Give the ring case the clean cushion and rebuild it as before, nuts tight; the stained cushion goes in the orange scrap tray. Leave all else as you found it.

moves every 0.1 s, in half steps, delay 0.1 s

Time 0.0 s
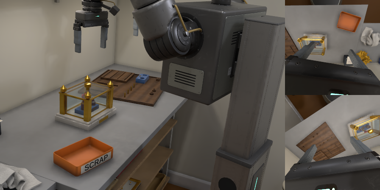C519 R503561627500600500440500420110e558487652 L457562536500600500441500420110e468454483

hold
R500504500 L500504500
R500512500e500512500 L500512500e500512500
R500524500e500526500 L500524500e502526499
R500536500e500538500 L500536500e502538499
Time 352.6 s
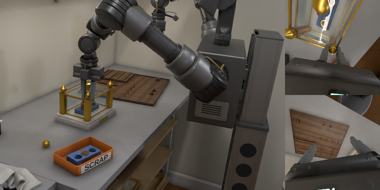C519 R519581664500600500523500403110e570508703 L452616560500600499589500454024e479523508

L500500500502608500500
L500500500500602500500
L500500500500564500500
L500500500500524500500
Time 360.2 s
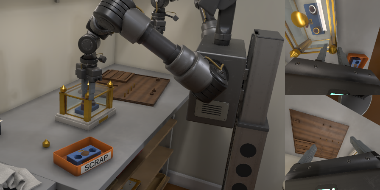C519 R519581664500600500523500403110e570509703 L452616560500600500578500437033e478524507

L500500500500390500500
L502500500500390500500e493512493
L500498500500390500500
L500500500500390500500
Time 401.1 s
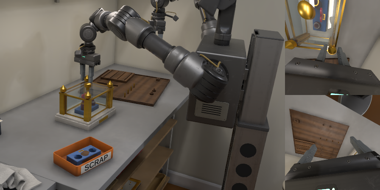C519 R519581664500600500523500403110e570509703 L443616612500600500408500540033e484540563

L500500498500390500500e500500500
L500500498500390500500e500500500
L500500500500390500500e500500500
L500500500500390500500e500498500
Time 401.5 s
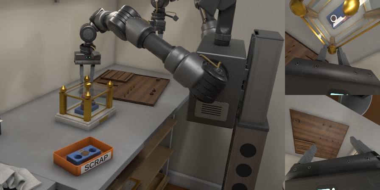C519 R519581664500600500523500403110e570509703 L443616611500600500408500461033e484540563

L500500500500390500500
L500500500500396500500e498510502
L500500500500436500500
L500498498500478500500
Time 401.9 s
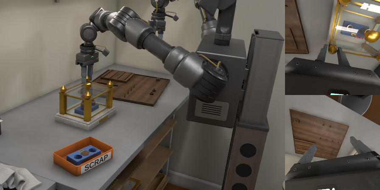C519 R519581664500600500523500403110e570509703 L443616612500600500470500405033e484541564

hold
hold
L500500500500506500487
L500500500500520500500
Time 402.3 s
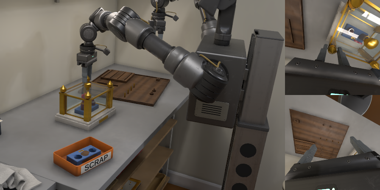C519 R519581664500600500523500403110e570509703 L443616611500600500474500403033e484541563

L502500500500556500500
L502500500500590500500
L500500498500606500500
L500500498500610500500
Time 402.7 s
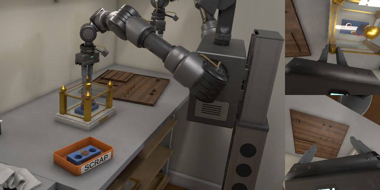C519 R519581664500600500523500403110e570509703 L443616612500600500439500421024e485539563

L500500498500610500495
L500500498500610500500e506488499
L500500498500608500500e502498502
L500500498500608500500e500500502
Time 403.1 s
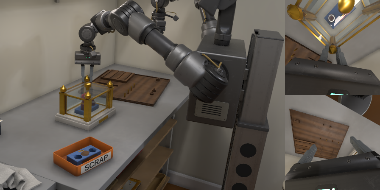C519 R519581664500600500523500403110e570509703 L443616612500600500400500491023e486536562

L500500498500608500500e500500500
L500500498500610500500e500500500
L500500498500610500500e500500500
L500500498500610500500e500498500
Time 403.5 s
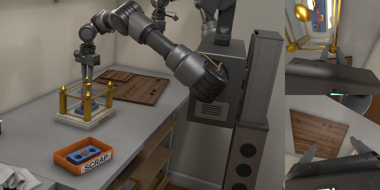C519 R519581664500600500523500403110e570509703 L443616612500600500432500574023e486535562

L498500498500608502500e500498500
L498500498500610502500e500500500
L498500498500610500500e500502500
L498500498500610500500e498502500
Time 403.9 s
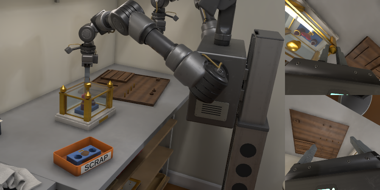C519 R519581664500600500523500403110e570509703 L443616612500600500497500600023e486535562

L498500498500610502500e498502500
L498500498500608502500e500500500
L498500498500608500500e500498500
L500500498500610500500e500498500
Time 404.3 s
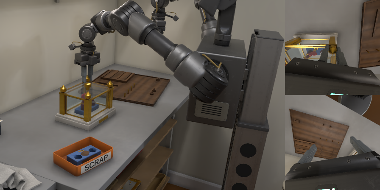C519 R519581664500600500523500403110e570509703 L443616612500600500571500570023e486536562

L500500500500610500500e500500500
L500500500500610500500e500500500
L500500500500610500500e500500500
L500500500500610500500e500500500
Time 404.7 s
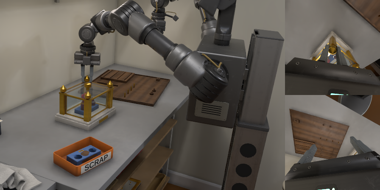C519 R519581664500600500523500403110e570508703 L443616612500600500600500496023e486535562

L500500500500608500500e502498500
L500500500500602500500
L500500498500564500500
L500500498500524500500
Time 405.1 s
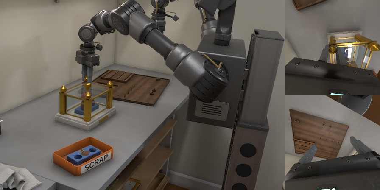C519 R519581664500600500523500403110e570509703 L443616612500600500567500426023e487534562

hold
hold
L500500500500494500510
L500500500500480500500
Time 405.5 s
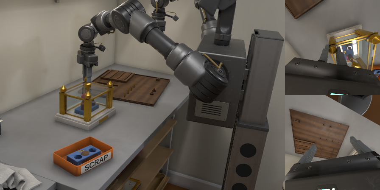C519 R519581664500600500523500403110e570509703 L443616612500600500559500419023e487534562

L500500500500446500500
L500500500500410500500
L500500500500394500500
L500500500500392500500
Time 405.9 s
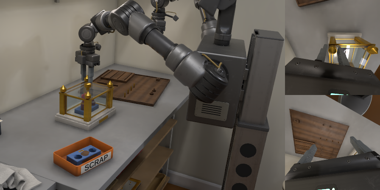C519 R519581664500600500523500403110e570509703 L443616612500600500590500456033e486537562

L500500498500392500500
L500500498500392500500
L502500500500392500500e499506504
L502500500500392500500e502496502
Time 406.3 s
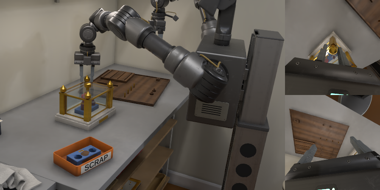C519 R519581664500600500523500403110e570509703 L443616611500600500597500525033e484541563

L500498500500394500500e502496502
L500498500500392500500e502496502
L500500500500392500500e500498502
L500502500500392500500e500500500
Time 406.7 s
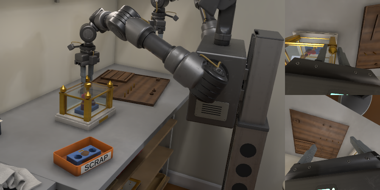C519 R519581664500600500523500403110e570509703 L443616612500600500548500588033e484540563

L500500500500394500500
L500498500500394500500e500504500
L502500500500392500500e500498500
L502500498500392500500e500496498
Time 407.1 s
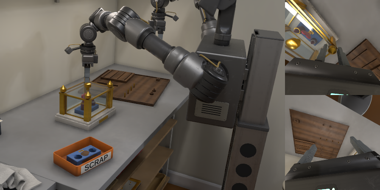C519 R519581664500600500523500403110e570509703 L443616612500600500461500592033e484541563

L500500498500392500500e500498500
L500500498500392500500e500500500
L500500500500392500500e500500500
L500500500500392500500e502500500
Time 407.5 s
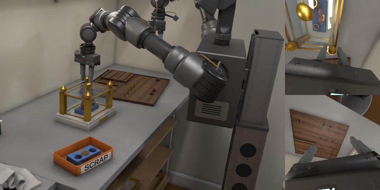C519 R519581664500600500523500403110e570509703 L443616611500600500410500544033e484541563

L500500500500390500500e502498500
L502500500500392500500e500500500
L500498500500394500500e502496500
L500500500502394500500e498500498
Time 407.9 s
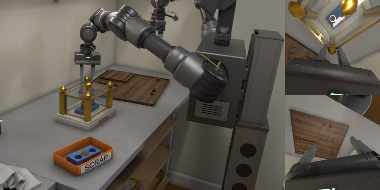C519 R519581664500600500523500403110e570508703 L443616611500600500406500465033e484540563

L500500500500390500500e500504498
L500500500500400500500
L500498500500438500500
L500500500500478500500
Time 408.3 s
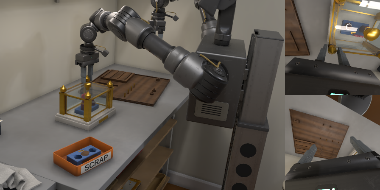C519 R519581664500600500523500403110e570509703 L443616612500600500458500409033e484541563

L500500500500496500500
hold
L500500498500502500483
L500500500500508500500
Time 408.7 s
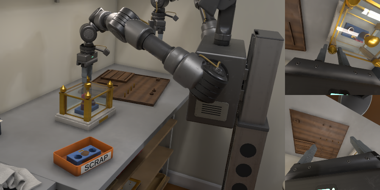C519 R519581664500600500523500403110e570509703 L443616612500600500468500405033e484542564

L500500500500520500500
L500500498500554500500e505478491
L500500498500590500500
L500500498500606500500
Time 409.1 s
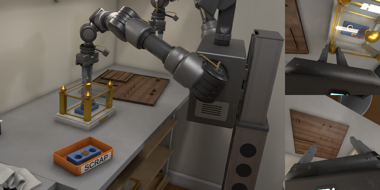C519 R519581664500600500523500403110e570509703 L443617612500600500442500419024e485539563

L500500498500610500500
L500500498500610500500e506486497
L500500498500610500500e502496500
L500500498500612500500e500498500
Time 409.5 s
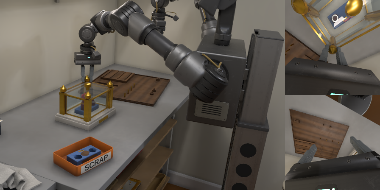C519 R519581664500600500523500403110e570509703 L443617612500600500401500487024e486536562

L500500498500610500500e500498500
L500500498500610500500e500500500
L500500498500608500500e500500500
L500500498500610500500e500500500
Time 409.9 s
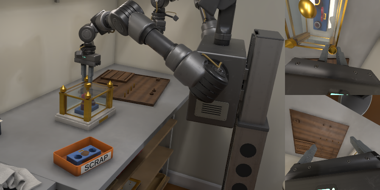C519 R519581664500600500523500403110e570509703 L443617612500600500424500564024e486536562

L500500498500610500500e500500500
L498500498500610500500e500500500
L498500498500610500500e500500500
L498500498500610502500e500500500
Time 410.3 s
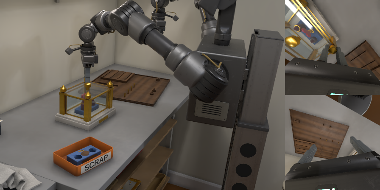C519 R519581664500600500523500403110e570508703 L443617612501600500485500599024e486535562

L498500498500604502500e502498500
L498500498500580500500
L498500498500552500500e500500500
L498500498500540500500
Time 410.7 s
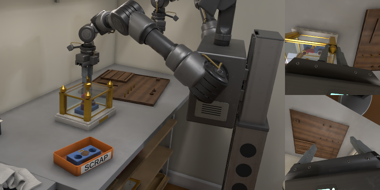C519 R519581664500600500523500403110e570509703 L443617612500600500558500581024e487535562

L498500500500536500500e498502500
L498500500500536500500
L498500500500538500500
L500500500500544500500e500502498
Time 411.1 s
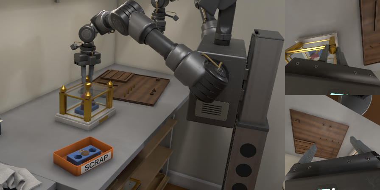C519 R519581664500600500523500403110e570508703 L443617612500600500578500562024e487535562

L500500500500552500500
L500500500500554500500e498504498
L500500500500554500500
L500500500500490500500e502496500
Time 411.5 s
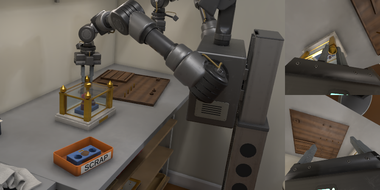C519 R519581664500600500523500403110e570509703 L443617612500600500594500534024e486535562

L500500500500468500500
L500500500500486500490
hold
L500500500500500500500
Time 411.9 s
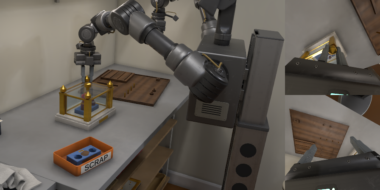C519 R519581664500600500523500403110e570509703 L443617612500600500592500538023e487535562

L500500500500502500500
L500500500500508500500
L500500500500516500500
L500500500500520500500e497504496
L500500500500520500500
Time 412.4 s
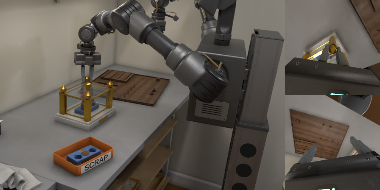C519 R519581664500600500523500403110e570509703 L443617612500600500595500532023e487535562

L500500500500520500500
L500500500500520500500
Le497502496
hold
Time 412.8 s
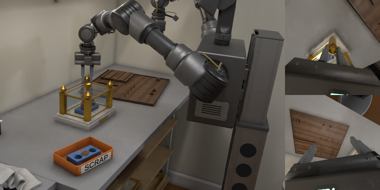C519 R519581664500600500523500403110e570509703 L443617612500600500598500520023e487535562

hold
L500500500500504500537
hold
hold
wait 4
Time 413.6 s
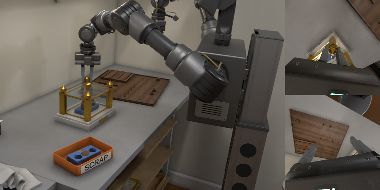C519 R519581664500600500523500403110e570509703 L443617612500600500598500519027e487535562

hold
hold
hold
L500494498
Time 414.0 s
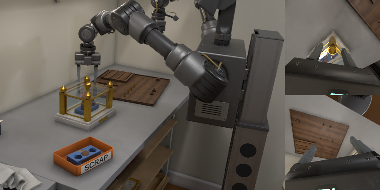C519 R519581664500600500523500403110e570509703 L443617612500600500598500519060e487535562

L500474500
L502456498
L511454492
L520458483
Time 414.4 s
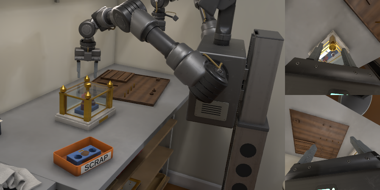C519 R519581664500600500523500403110e570509703 L444609611500600500598500518060e489531561

L534462469
L551462457
L562458448
L567456443e501450413
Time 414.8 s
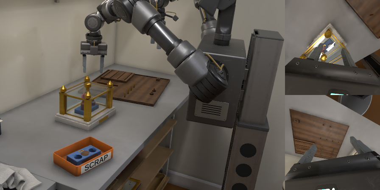C519 R519581664500600499523500403110e570509703 L452602604500600500598500518060e489522552

L562460448
L549468457
L535478471
L524486481
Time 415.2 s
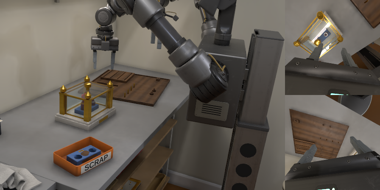C519 R519581664500600500523500403110e570509703 L465594593500600500598500518060e490512535

L513492490
hold
hold
hold
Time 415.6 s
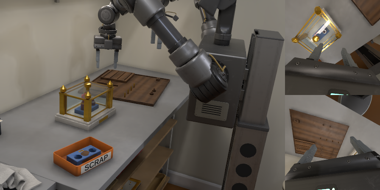C519 R519581664500600500523500403110e570509703 L466593592500600500598500518060e491511533

hold
hold
hold
hold
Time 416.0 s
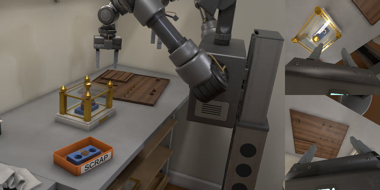C519 R519581664500600500523500403110e570509703 L466593592500600500598500518060e491511533

hold
hold
L500500500
hold
